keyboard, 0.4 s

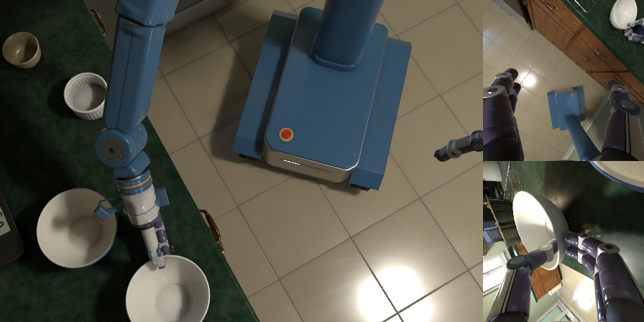R -153 1010 121, 21 64 -74, -17 77 61, 5, tips 0 -12 144, 12 10 145, -12 10 145. L 343 727 194, -32 91 -26, -88 -19 43, 126, tips 0 75 145, 12 -74 147, -12 -74 147. Camera 1068, 0 96 29, 100 0 0

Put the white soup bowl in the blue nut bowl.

R> r3 w1 x5
